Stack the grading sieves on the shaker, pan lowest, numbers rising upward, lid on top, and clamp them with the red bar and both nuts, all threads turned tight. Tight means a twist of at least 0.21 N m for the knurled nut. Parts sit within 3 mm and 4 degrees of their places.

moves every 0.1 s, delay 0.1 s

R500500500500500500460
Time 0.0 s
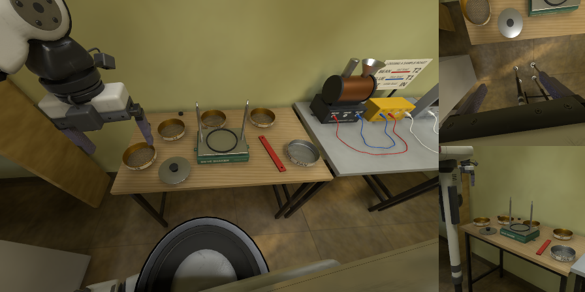C550 R447567305501600499598500520110e418541227

R506502502500498500460
R516505505500496500460e499498509
R529511509500493500500e497498518
R540518512500490500460e495499528
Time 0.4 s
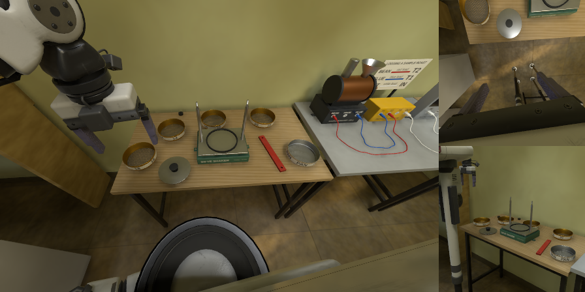C550 R451568306500600499597500523102e418540229

R547523514500489500460e493501537
R549525514500488499460e496499541
R549525515500488499460e498499545
R549525515500488499500e500503552
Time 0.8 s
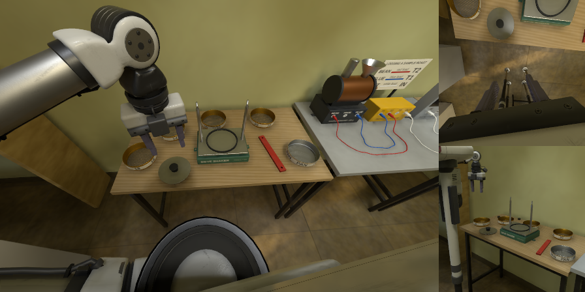C550 R472579313500600499592500540051e416539243

R549525515501488499500e503505556
R548525514501488499500e506509560
R548525514500488500500e510513565
R548525515500488499500e516516566
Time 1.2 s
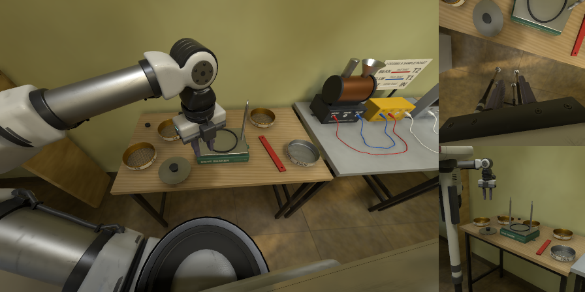C550 R492590319500600499583500556030e417541267

R548525515500488499500e522511560
R548525515501488499500e527511557
R548526514501487500500e531511555
R548526515500487499500
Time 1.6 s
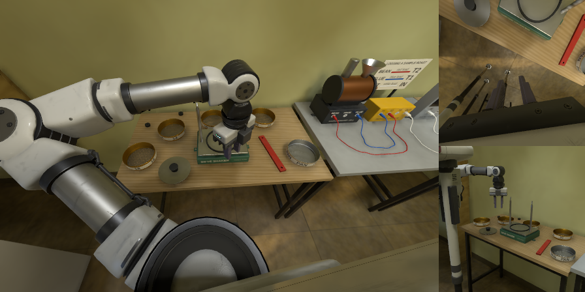C550 R513601326500600499572500570030e426546294

R548526515500488499500
R548525515501487500500
R548524515501487500500
R548524515501487499500
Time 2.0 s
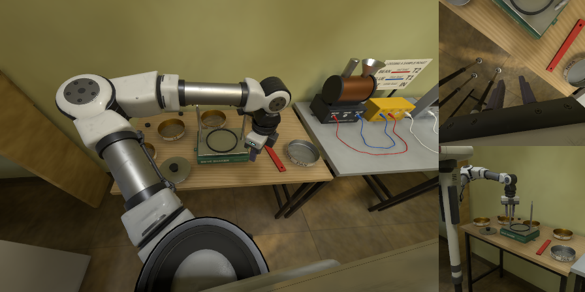C550 R534612332499600499557501582030e444546313

R548525516500488499500
R548525516500488499500
R548525516500487499500
R548526516501487499500
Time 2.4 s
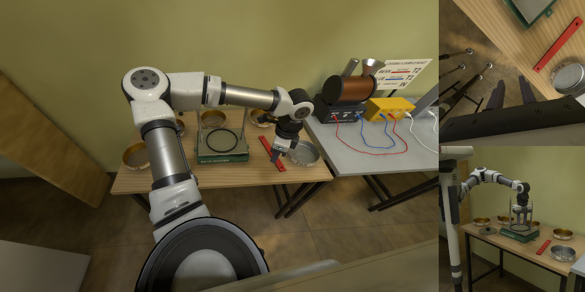C550 R554623338500600499542501591030e464549327

R548526515501488500500
R548526516501488500500
R547526516500488499500
R547526516500488499500
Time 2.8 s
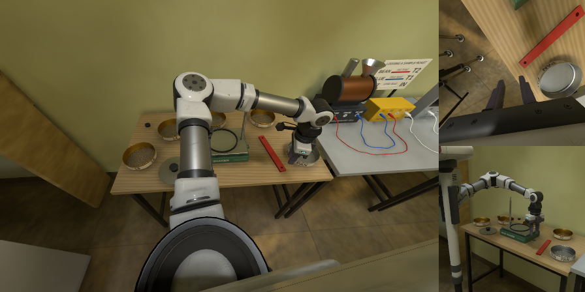C550 R575634344499600500525500597030e486555335

R547526516500487499500
R547526517501487499500
R546527517501488499500
R546527516501489500500
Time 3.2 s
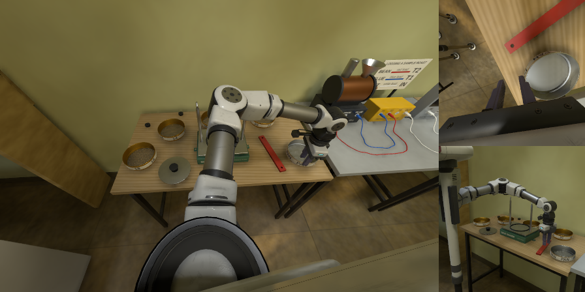C550 R595646350500600500507500600030e506565337

R538524513500490500500
R527519510500493499500
R514512508501496499500
hold
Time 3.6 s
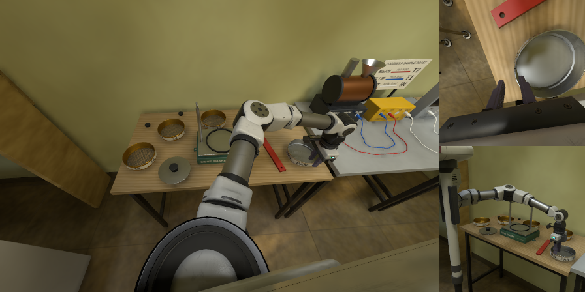C550 R610655355500600499494501600030e524574334

R501500502
hold
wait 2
R498506502
R496512504
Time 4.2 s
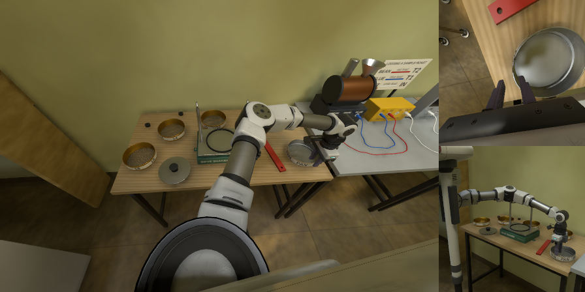C550 R610656355500600500494500600030e526575334

R496519504
R498520503
R500518500
R500512500
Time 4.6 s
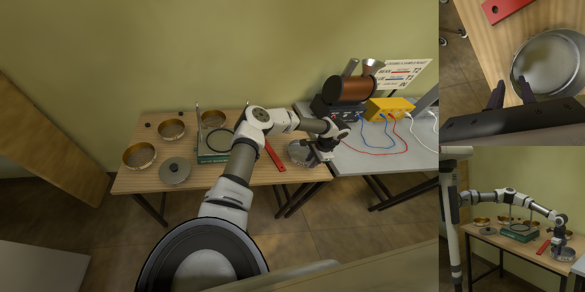C550 R609663357500600500494500600030e526579334

R500506500
hold
hold
R500500500500500500470
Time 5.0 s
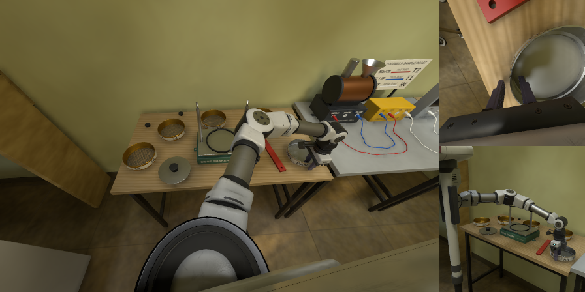C550 R609666357500600500494500600030e526580333

hold
hold
hold
hold
hold
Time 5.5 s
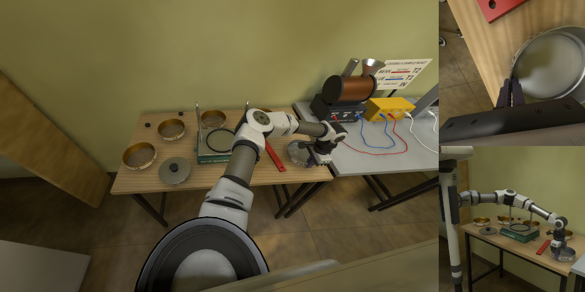C550 R609666357500600500494500600003e526580333

hold
hold
R499491500
R497482500
R487475499
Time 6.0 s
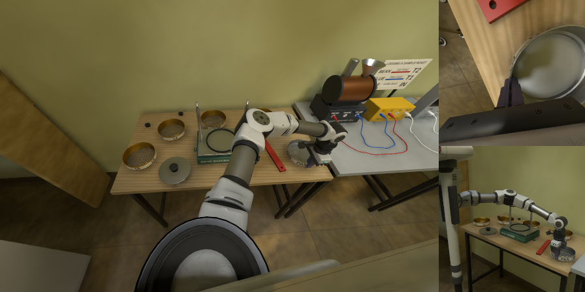C550 R609665357500600500494500600003e526580333

R476474496
R463475494
R454477492
R449480491
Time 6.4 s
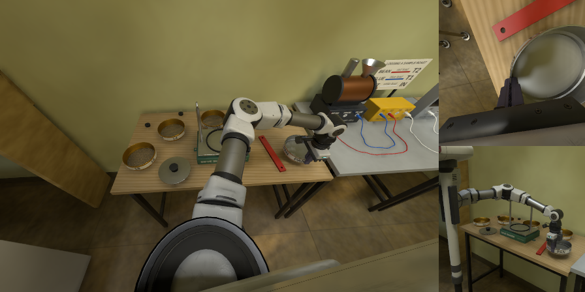C550 R599655355500600500494500600003e515572336

R448483490
R448485489499499500500
R448486489499498500500
R447487490500497501500
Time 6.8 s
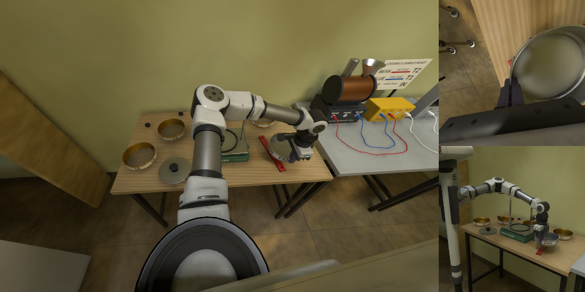C550 R578647351501600500493500600003e492563337

R447488490
R447488491500498501500
R446488492500497500500
R446488495500496500500
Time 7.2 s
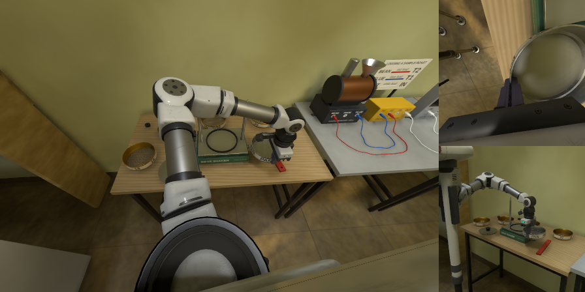C550 R555642346500600500490500599003e471556331

R446489497500497500500
R447489502500497501500
R447490507
R450492516
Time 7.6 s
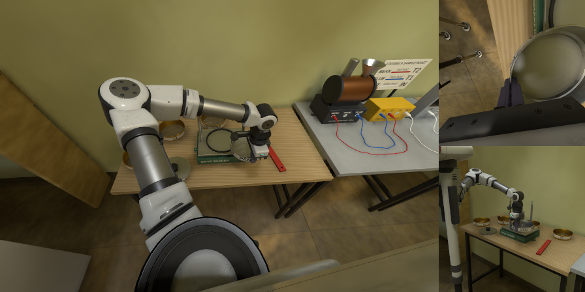C550 R535638345501600500485500599003e450551320

R453495525
R460500535501502500500
R467505540501505500500
R476512539501506501500
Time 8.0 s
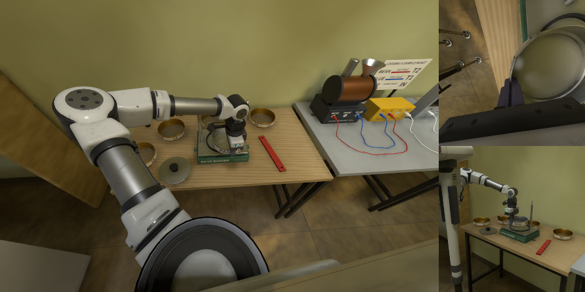C550 R512636355501600499485501599003e438552311

R485517533501505501500
R493519520501503500500
R498517509501502500500
R500510502
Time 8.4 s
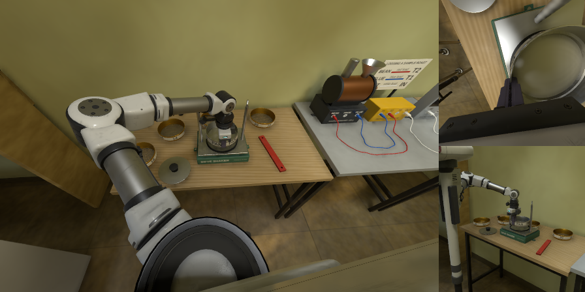C550 R505642368500600499493501600003e438558313

hold
hold
hold
R500503499501500500500
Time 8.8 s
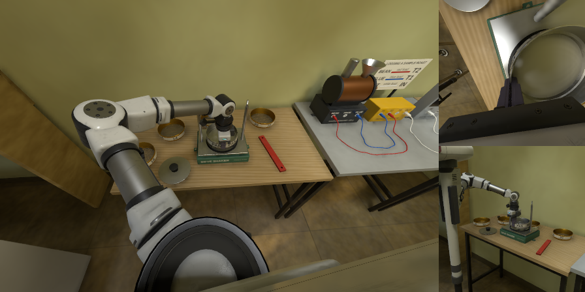C550 R505645369500600499493501600003e439560314

R500507499502500500500
R500508499
R501507500
R501507500
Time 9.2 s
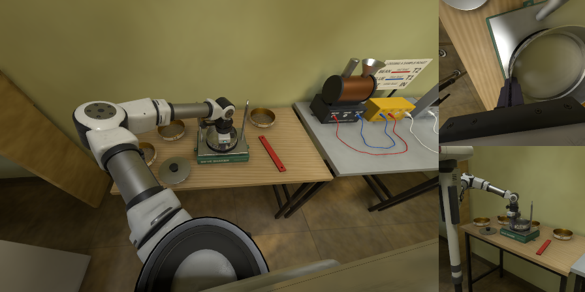C550 R505648368500600501493499600003e438561314

R500507500500500500528
R500504500
hold
hold
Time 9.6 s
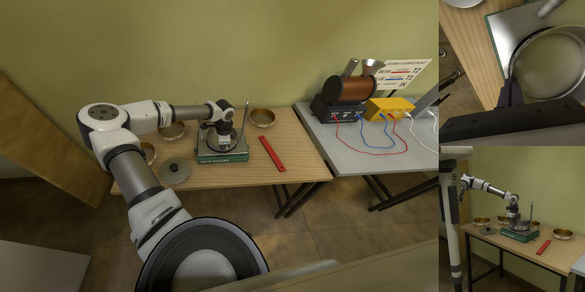C550 R505650368500600500493500600003e439562315

hold
hold
hold
hold
R499490500
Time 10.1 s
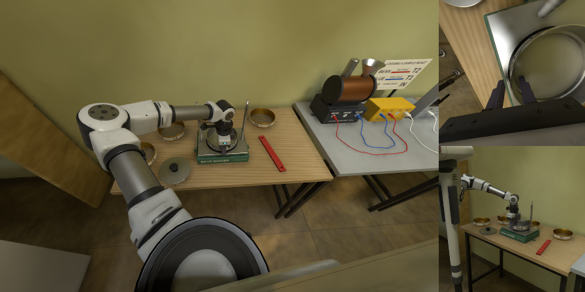C550 R505650368500600501493499600031e439562315

R499479500
R499471500
R497469499
R485473496500501500500
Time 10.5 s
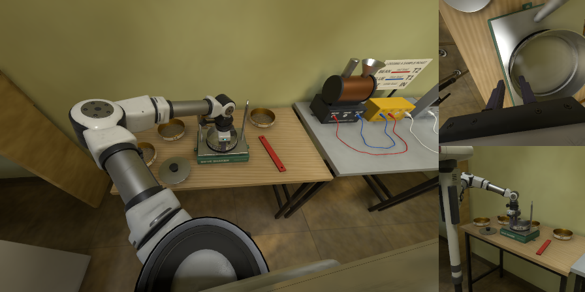C550 R505643368500600501493499600031e438558313

R473479492500502500500
R461486486500503500500
R453492482499504500500
R448499484499504500500
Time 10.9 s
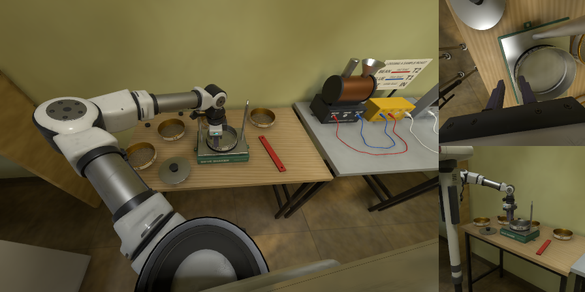C550 R494633365500600501496499600031e431553304

R447505491500504501500
R448510503500503501500
R451513515
R454516525
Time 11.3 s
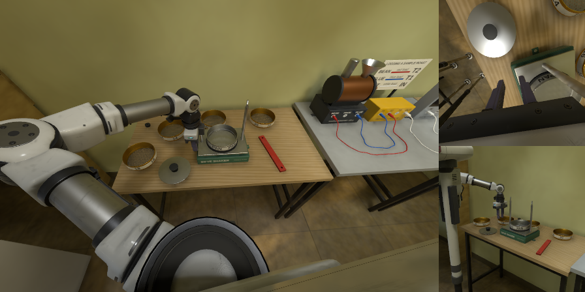C550 R475634361500600501501499600031e421554290

R457517532500499500500
R461518536500498500500
R463518538500497501500
R465518539500497501500
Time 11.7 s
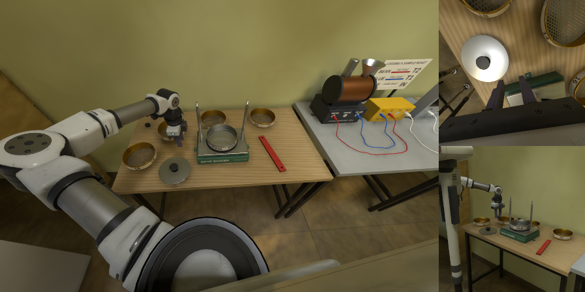C550 R453641373501600500501500600031e421561292

R467518541501497501500
R468520541501497501500
R471520539501497501500
R478518531
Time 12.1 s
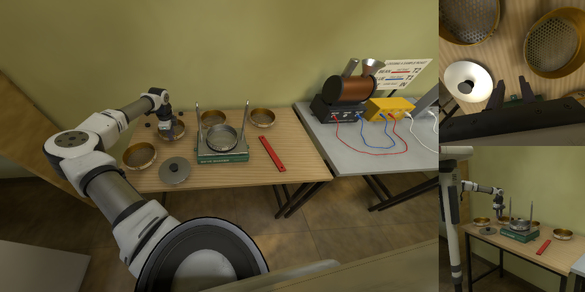C550 R438650390500600500496500600031e427571303

R486514521500498500500
R494508511
hold
R500500501501500501500
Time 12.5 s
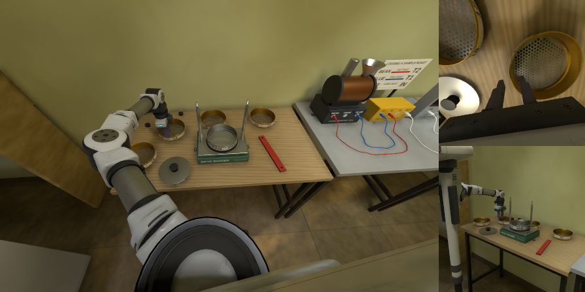C550 R432656399501600499494501600031e434578312

hold
R500501500
R501506498
R501513497
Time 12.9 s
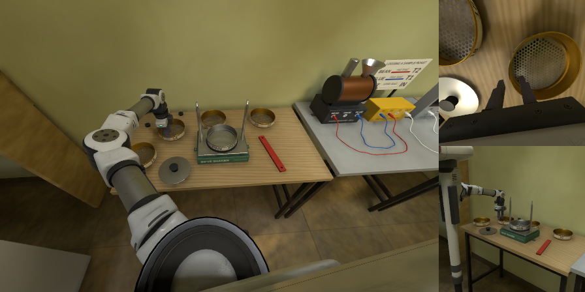C550 R432656399500600500494500600031e434578311

R501519497
R501521498
R501517500
R500512500
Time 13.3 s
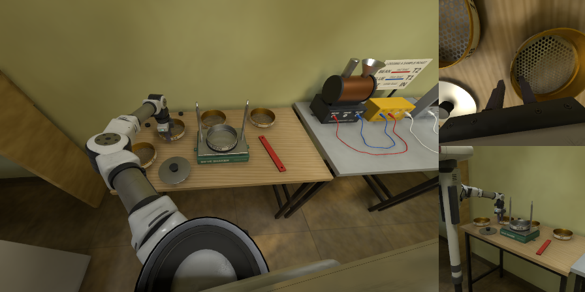C550 R432663398500600500493500600031e433581311

R500506500
hold
R500500500
R500500500500500500470
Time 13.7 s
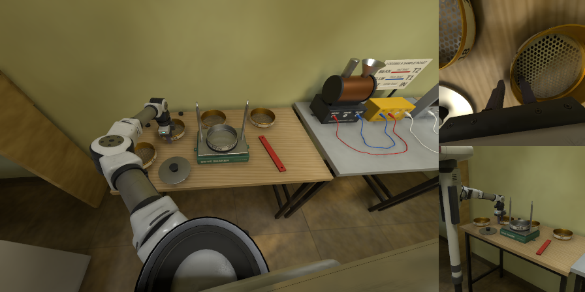C550 R432666398500600500494500600031e434583312

hold
hold
hold
hold
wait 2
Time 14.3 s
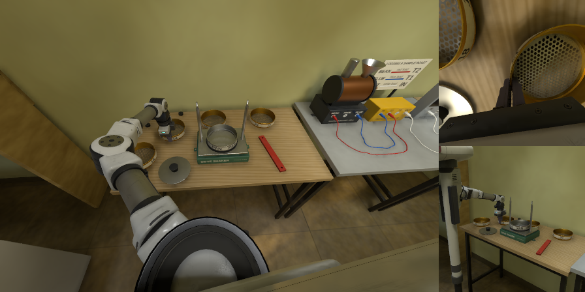C550 R432666398500600500494500600004e434583312

hold
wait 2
R500490500
R502477501
R506461503
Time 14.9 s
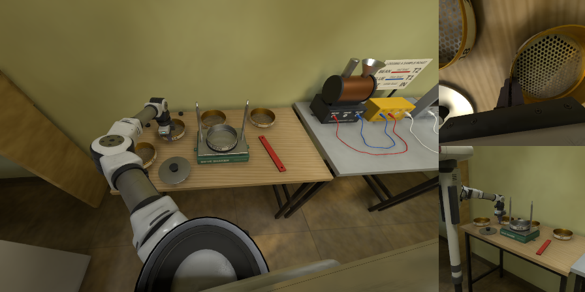C550 R432665398500600499494501600003e434582311

R512451504
R518447505
R522448505
R525449506
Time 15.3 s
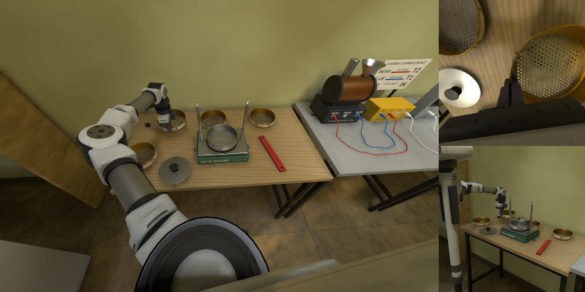C550 R437646400500600500494500600003e434572311

R528450506
R531452506501501500500
R533455505
R537458503500501500500
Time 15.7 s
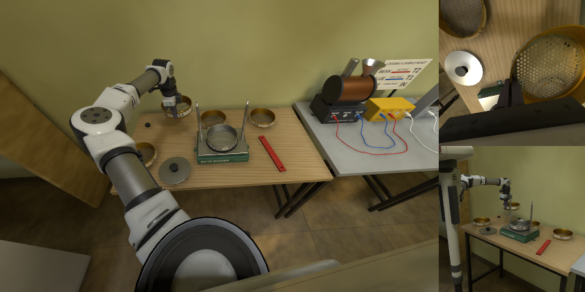C550 R449625402500600500494500600003e437561313

R541461502500501500500
R544465499
R547471495501501500500
R550480489
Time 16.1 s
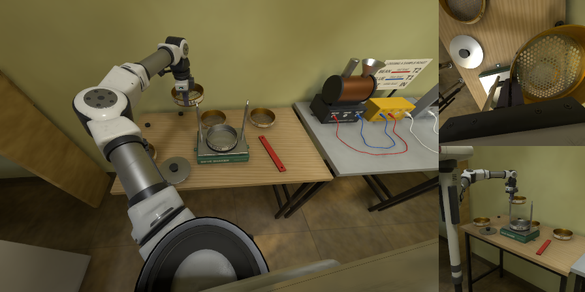C550 R466608403500600500495500600003e444552316

R551490483500501499500
R548502476
R543513471
R536522466e489508495
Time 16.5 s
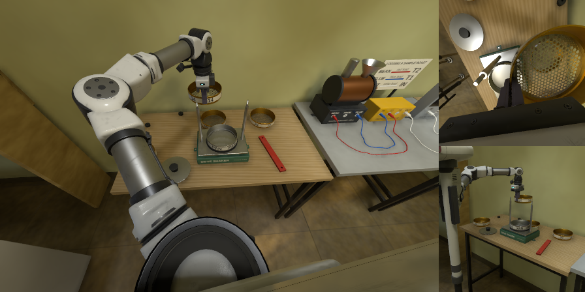C550 R487604396500600500497500600003e446548316

R530528463e486513494
R524534463501499499500
R519536463501498500500
R513539465500498500500
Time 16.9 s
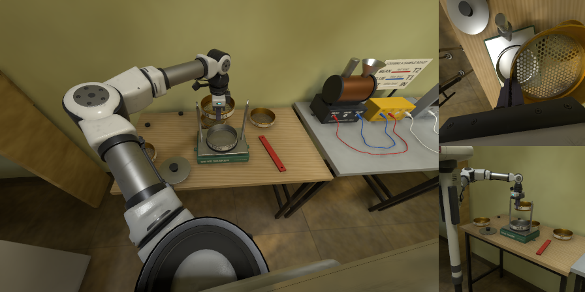C550 R500616381500600500496500600003e442551313

R509541470
R505535481500499499500
R502525492
R500513498
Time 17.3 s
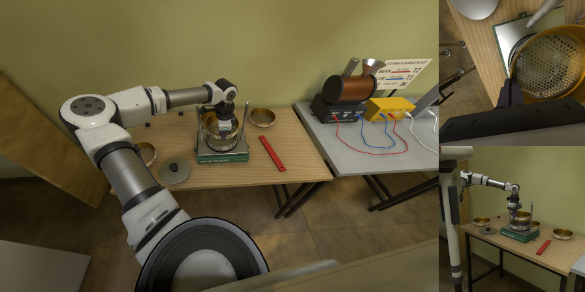C550 R505632369500600500494500600003e438556312

hold
hold
hold
hold
R500503501
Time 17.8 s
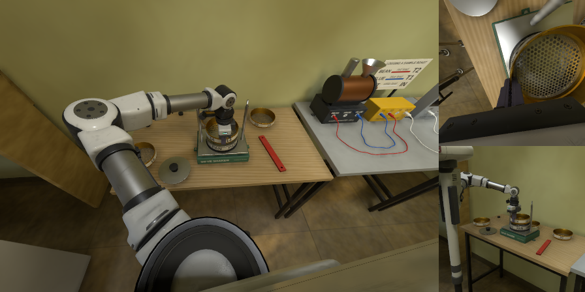C550 R505636368500600500493500600003e437558312

R500506501
R500508500
R500507500
R500507500
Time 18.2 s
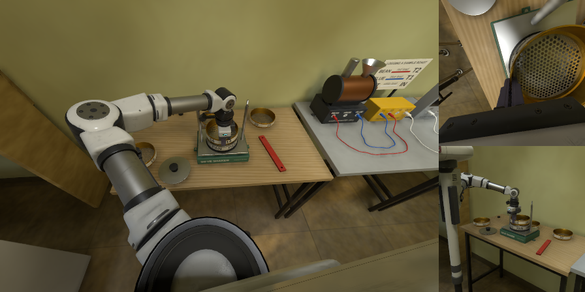C550 R505639368500600500493500600003e437559312

R500507500500500500527
R500505500
hold
hold
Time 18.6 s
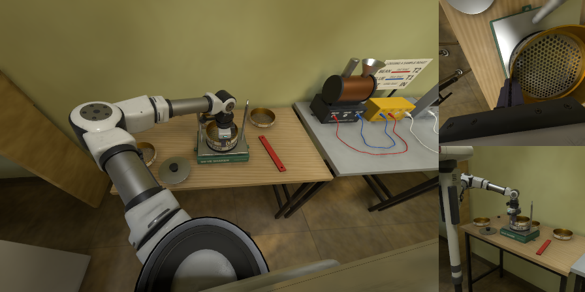C550 R505641368500600499493501600007e438560313

hold
hold
hold
hold
R500490500
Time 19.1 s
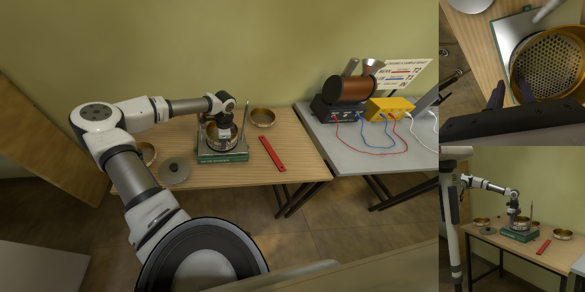C550 R505641368500600500493500600030e438561313

R500479500
R498470499
R496467498500498500500
R485469493500492500500
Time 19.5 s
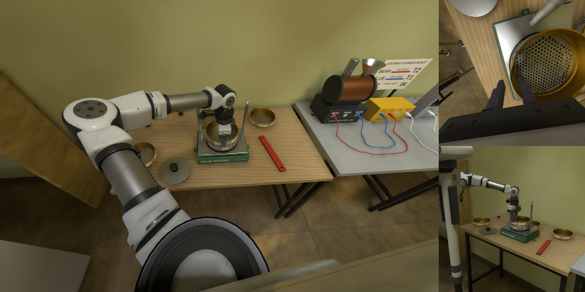C550 R505633368500600500493500600030e437557312

R473473488500486500500
R460477484500481500500
R453481485500478500500e473495463
R451484493500479500500e475506468
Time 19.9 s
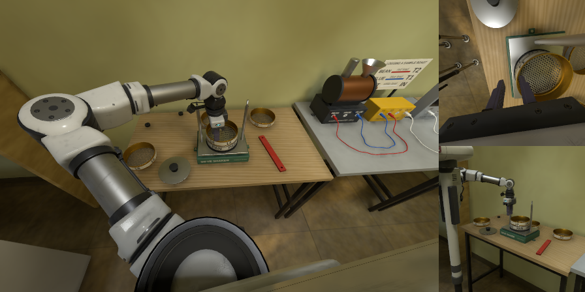C550 R494621364500600500475500597030e431549301

R452487504500482500500e483505476
R454491517499486500500e492503488
R455493528499488501500
R458496536500489501500
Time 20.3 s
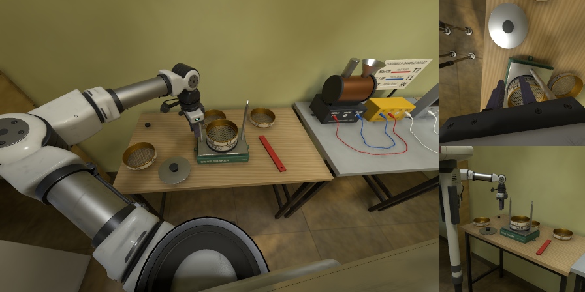C550 R476616363500600500452500588030e423551291

R460499540500489500500
R461502541501488500500
R461504541501488501500
R461507540500488501500
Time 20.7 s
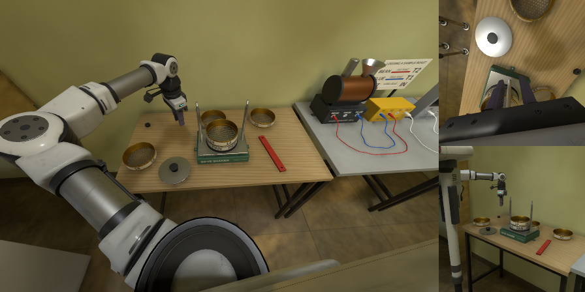C550 R456615380501600500436501577030e425554296

R462510539500487501500
R463514538501486501500
R466518534501487501500
R476520523501491500500
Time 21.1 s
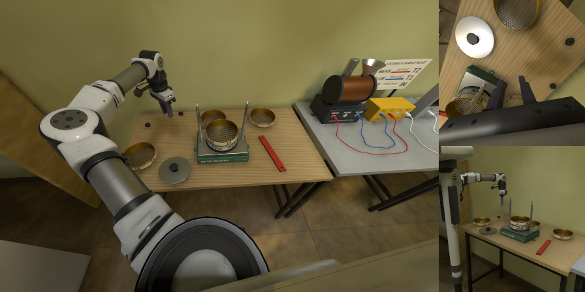C550 R441618395500600499424501565030e432559307

R487519513501495500500
R495511506
R499504502
R501501500500500501500
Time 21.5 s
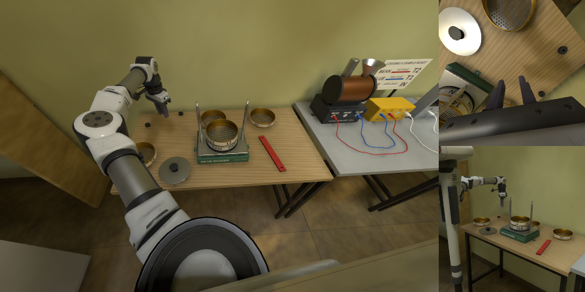C550 R432626403501600500417501555030e437565313

hold
hold
hold
B501496498
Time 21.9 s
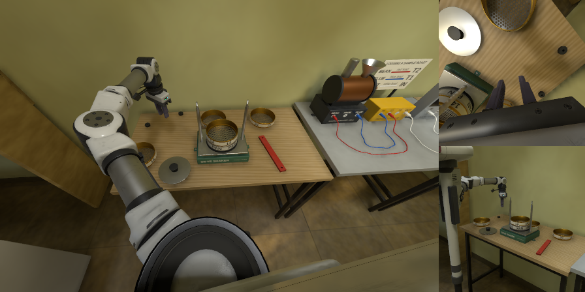C550 R432626403500600500417500555030e437565313

B502490496
R501500501 B504482493
B505475490
B507470487
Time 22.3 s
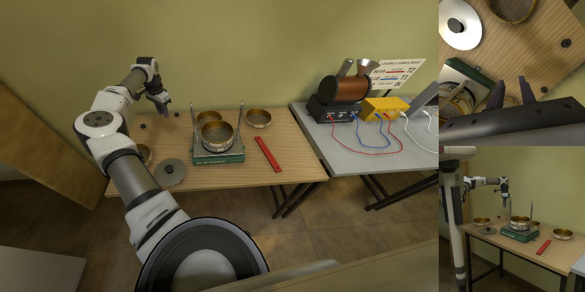C550 R432626403500600500417500555030e435565312

B507465485
B508462484
B508460483
B509460483
